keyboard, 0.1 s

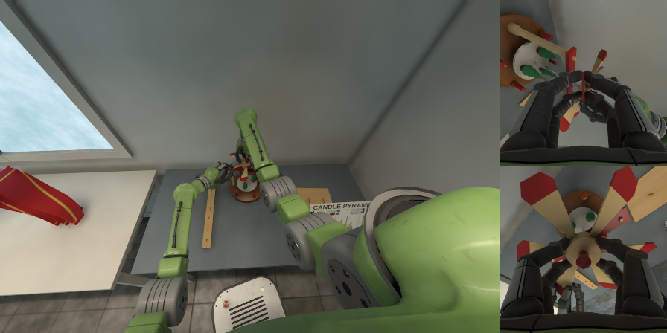R -15 628 537, -1 100 -1, 79 0 -62, 34, tips 19 -26 145, 18 24 145, -18 25 146, -18 -24 146. L -103 631 499, 53 36 77, -8 -88 47, 0, tips 18 5 146, 18 -8 146, -18 -6 146, -18 7 146. Base. Camera 860, 0 78 63, 100 0 0

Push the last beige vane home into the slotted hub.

R> x15 L> d2 w1
